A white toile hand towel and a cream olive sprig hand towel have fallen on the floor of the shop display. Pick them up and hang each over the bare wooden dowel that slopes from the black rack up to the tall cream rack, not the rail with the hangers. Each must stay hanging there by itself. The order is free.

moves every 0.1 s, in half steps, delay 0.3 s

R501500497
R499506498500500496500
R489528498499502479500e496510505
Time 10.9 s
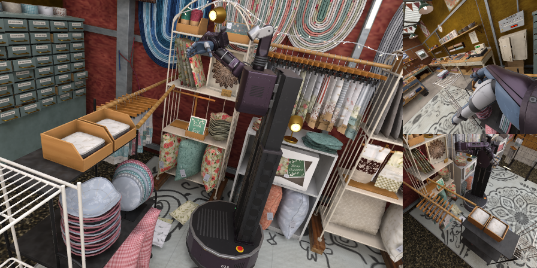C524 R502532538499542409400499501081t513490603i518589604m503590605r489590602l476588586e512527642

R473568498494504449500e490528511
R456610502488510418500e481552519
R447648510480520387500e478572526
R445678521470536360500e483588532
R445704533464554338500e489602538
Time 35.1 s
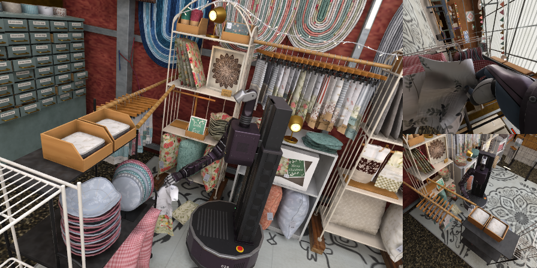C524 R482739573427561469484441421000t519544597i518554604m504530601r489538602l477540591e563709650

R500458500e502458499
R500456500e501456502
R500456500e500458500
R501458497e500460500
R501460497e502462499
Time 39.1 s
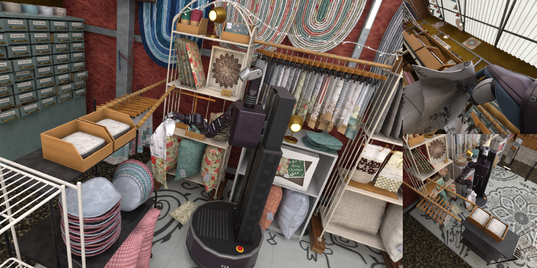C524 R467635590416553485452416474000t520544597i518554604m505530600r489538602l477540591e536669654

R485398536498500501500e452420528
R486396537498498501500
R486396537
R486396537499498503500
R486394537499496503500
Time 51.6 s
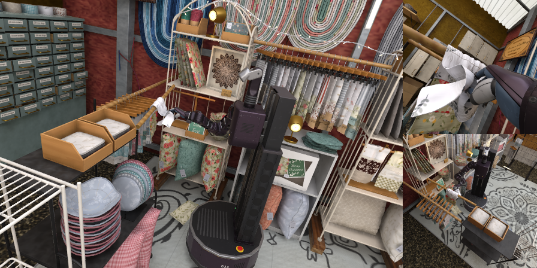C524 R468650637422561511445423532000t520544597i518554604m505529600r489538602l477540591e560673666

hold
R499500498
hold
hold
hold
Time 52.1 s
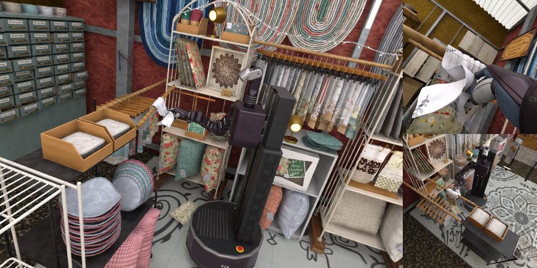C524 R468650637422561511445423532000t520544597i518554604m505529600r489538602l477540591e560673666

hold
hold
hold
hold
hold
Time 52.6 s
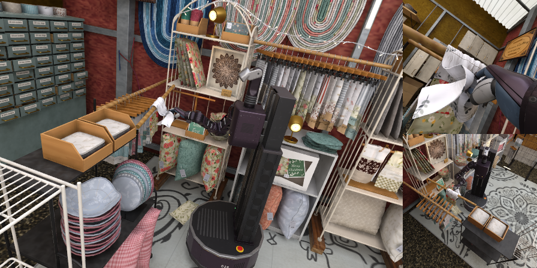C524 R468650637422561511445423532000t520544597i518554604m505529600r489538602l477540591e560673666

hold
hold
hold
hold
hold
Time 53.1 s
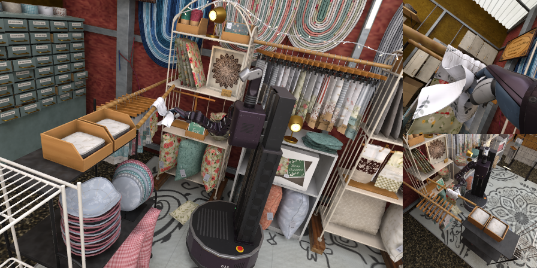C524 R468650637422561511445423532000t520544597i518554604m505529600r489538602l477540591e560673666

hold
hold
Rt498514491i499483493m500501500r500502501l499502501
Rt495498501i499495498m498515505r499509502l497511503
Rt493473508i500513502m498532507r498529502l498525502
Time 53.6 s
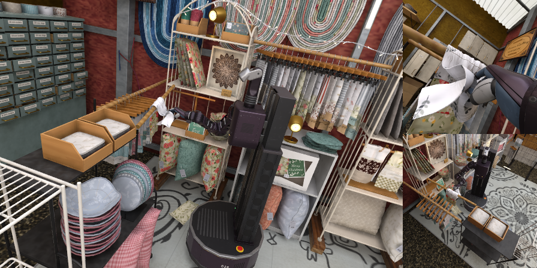C524 R468650637422561511445423532000t520544597i518554604m505529600r489538602l477540591e560673666

Rt494462508i501521501m499538505r500534500l501532499
Rt495461505i501522501m501533501r500525498l502524497
Rt498478501i500512500m501518499r502511498l502513497
Rt499491500i500503500r501505499l501505498
Rt500499500
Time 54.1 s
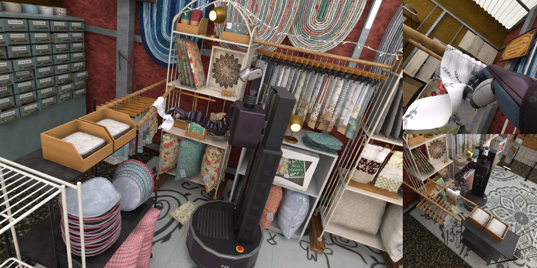C524 R468650637422561511445423532025t514524604i517565606m502557606r488563604l474563594e560673666

R505502497
R518510491499504503500
R530520483499506506500
R540526477500508507500
R543528478500510507500
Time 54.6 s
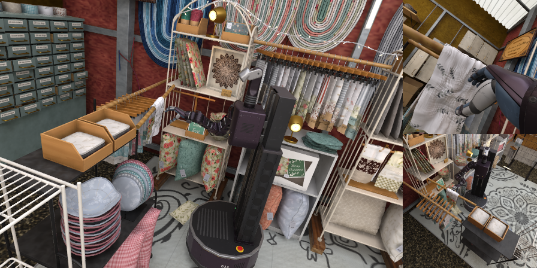C524 R469650637421561512445423532060t512503605i517576606m503575605r489576602l477574592e561674665

R535524480499508506500
R522516486500504504500
R510508494
hold
hold
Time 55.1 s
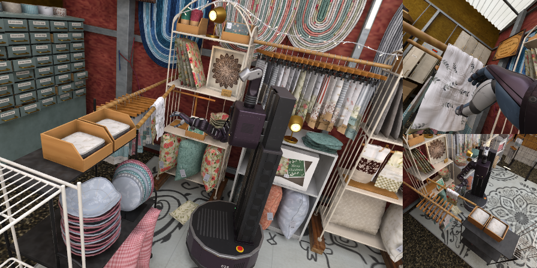C524 R478656632419556517452420536060t512503605i517576606m503575605r489576602l477574592e571681657

hold
hold
hold
hold
hold
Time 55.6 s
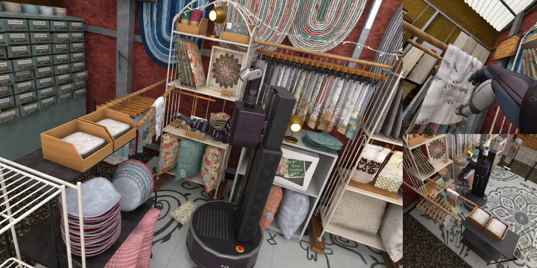C524 R479657632419556517453420536060t512503605i517576606m503575605r489576602l477574592e572681657

hold
hold
hold
hold
hold
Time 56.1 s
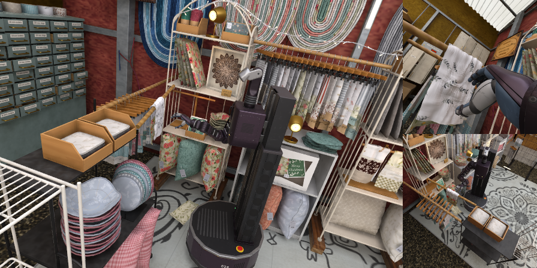C524 R479657632419556517453420536060t512503605i517576606m503575605r489576602l477574592e572681657

hold
hold
hold
hold
hold
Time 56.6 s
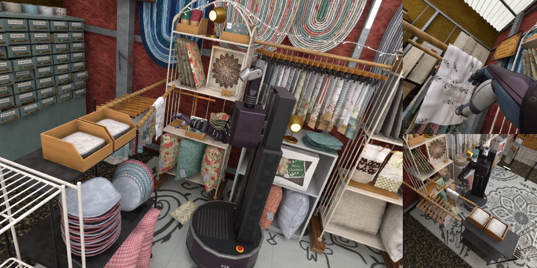C524 R479657632419556517453420536060t512503605i517576606m503575605r489576602l477574592e572681657

R502510499503506498500t500495500i500505500m500505500r500506500l500506498
R505524497507512496500t500490500i500509500m500510500r500510500l499511495e511516469
R507540496513518494500i500509500e523528447
R510550496519522493500e531532430
R512556497521526492500e533528425
R514560496522528490500e528522432
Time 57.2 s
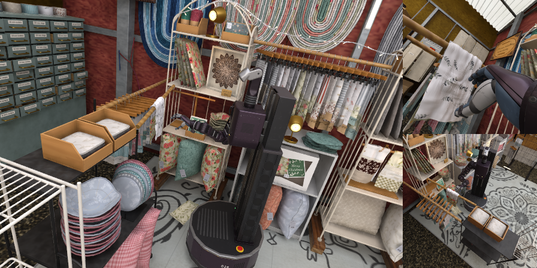C524 R480661632421557524453419536074t512496605i518583606m503582606r489583603l477581590e574684650

R512560497523524488500e526516436
R512564497523522483500e523512443
R512560500521514477500
R511556502519506471500
R509546504517498468500
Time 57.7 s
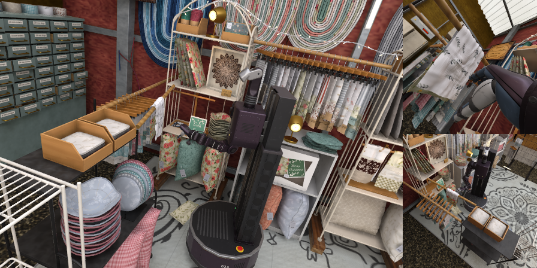C524 R484676632436556552453417530079t512493604i518584606m503585605r489586602l477582589e581690632

R507538503515494467500
R505534504513492468500
R505532504510490467500
R507530503509488466500e507498507
R507530503510488467500e510500496
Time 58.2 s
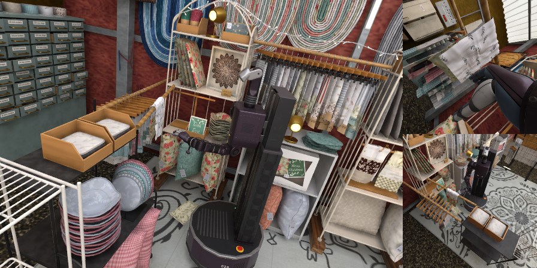C524 R487690634453562563432429518079t512493604i518584606m503585605r489586602l477582589e583690633

R507530503510488467500e504500502
R506532506510488467500
R506538506511486469500
R508544505511486469500
R510552505510484470500
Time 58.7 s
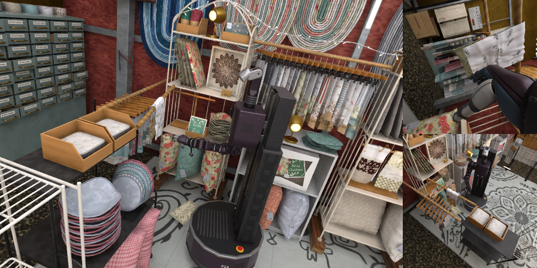C524 R489699635467568565412453504079t512493604i518584606m503585605r489586602l477582589e585689635

R512560507508480471500
R515568509506476472500
R519576512506474475500
R522586512503472479500
R522590512500470481500e506478546
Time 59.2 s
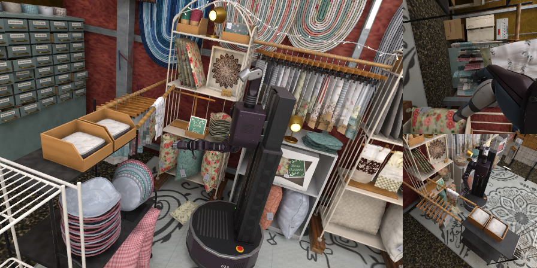C524 R492711637476570567403478488079t512493604i518584606m503585605r489586602l477582589e585688641

R522594512499470484500e504480543
R525596513497468488500e502484532
R522586512496472490500e500488522
R518572510497476492500e494492513
R513552506497482495500
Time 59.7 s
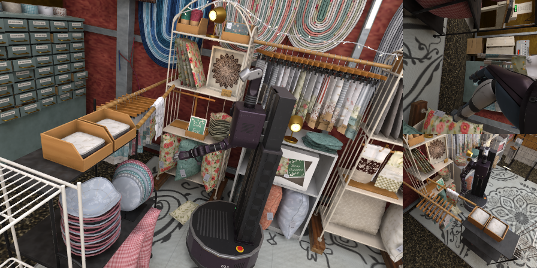C524 R498738641471574561409498459079t512493604i518584606m503585605r489586602l477583589e587682654

R509534504498488497500
R504516502
hold
hold
R499500498
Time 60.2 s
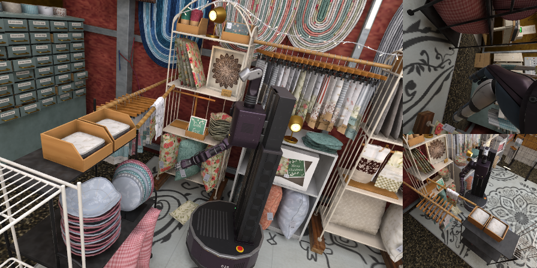C524 R502753642465577554418502443079t512493604i518584606m503585605r489586602l477583589e586681655

R499504498
R500510500e499510503
R500516500e499518506
R501522497e500524504
R499530498e501530502
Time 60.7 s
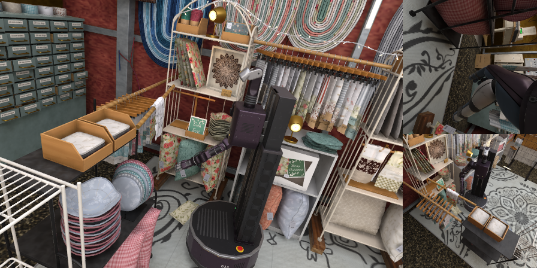C524 R502754642465577553418502443079t512493604i518584606m503585605r489586602l477583589e586682655

R500536500e501538502
R500542500e500542500
R500548500e500544496
R499552498e499546491
R499548498e498544494
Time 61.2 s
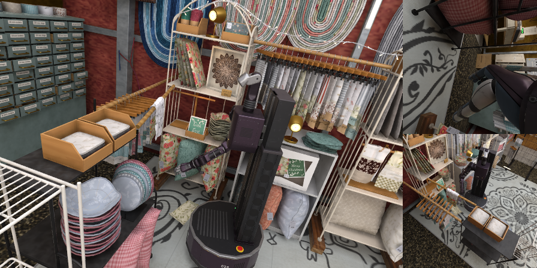C524 R502762642465577553418502443079t512493604i518584606m503585605r489586602l477583589e586691656

R501542497e500540500
R502540499e501540502
R500538500e501540502
R499540498e500540500
R499540498e500540500
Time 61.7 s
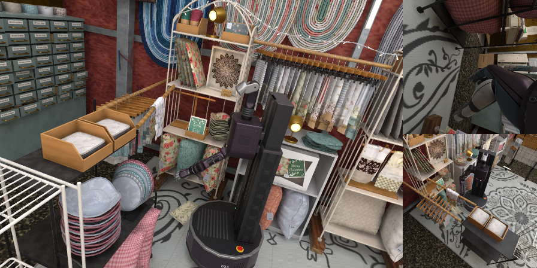C524 R502775642465577553418502443079t512493604i518584606m503585605r489586602l477583589e586703654

R500540500e500540500
R500540500e501540502
R500538500e501540502
R500542500e500540500
R500542500e500540500
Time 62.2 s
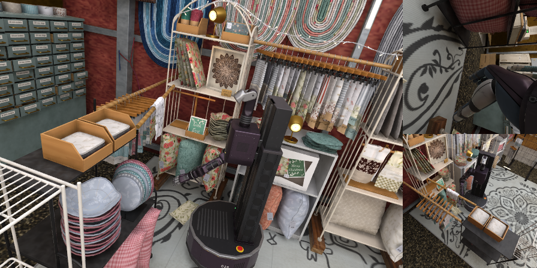C524 R502786642465577553418502443079t512493604i518584606m503585605r489586602l477583589e586714654

R501538497e500540500
R501538497e501540502
R500538500e501540502
R500542500e500542500
R500542500e500542500
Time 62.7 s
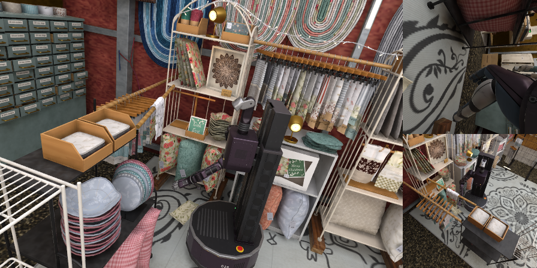C524 R502797642465577553418502443079t512493604i518584606m503585605r489586602l477583589e586725654

R499540498e500542500
R499540498e500542500
R500544500e500542500
R500542500e500540500
R500540500e500540500
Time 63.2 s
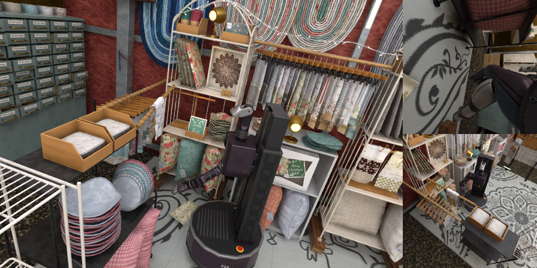C524 R502809642465577553418502443079t512493604i518584606m503585605r489586602l477583589e586737654

R500540500e500542500
R500542500e500542500
R499540498e500540500
R499538498e501540502
R500538500e501540502
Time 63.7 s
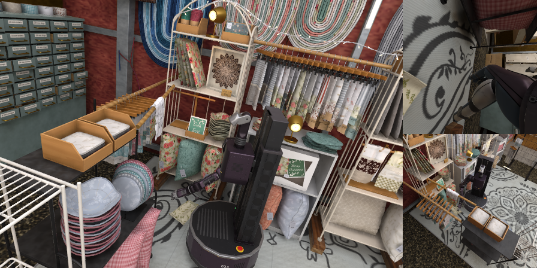C524 R502820642465577553418502443079t512493604i518584606m503585605r489586602l477583589e586748654

R500540500e501540502
R500542500e500542500
R500542500e500542500
R502540499e500540500
R502538499e501540502
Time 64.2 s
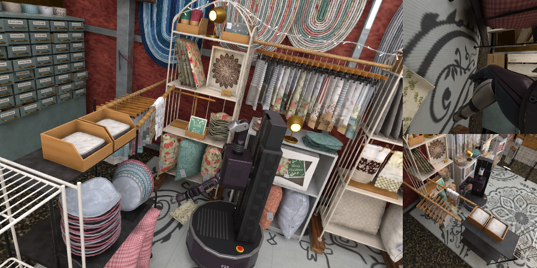C524 R502831642465577553418502443079t512493604i518584606m503585605r489586602l477583589e586759655

R500534500e500538504
R500528500e499536510
R500520500e500526507
R500514500e500514500
Re499506498
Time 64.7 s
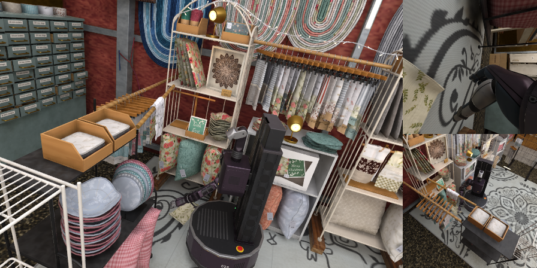C524 R502841642465577553418502443079t512493604i518584606m503585605r489586602l477583589e586770656

hold
hold
hold
R508514509497498499500
R517528515496496498500
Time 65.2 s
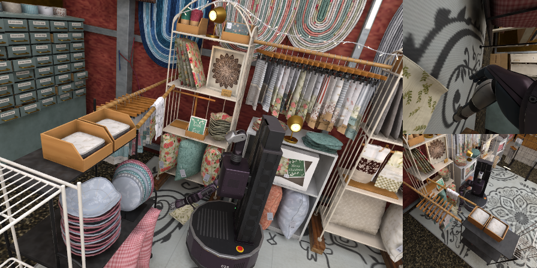C524 R502844642465577553418502443079t512493604i518584606m503585605r489586602l477583589e586772656

R520536520494496499500
R521536522494496499500
R524536523493496497500
R524538523493496497500
R523538521494496499500
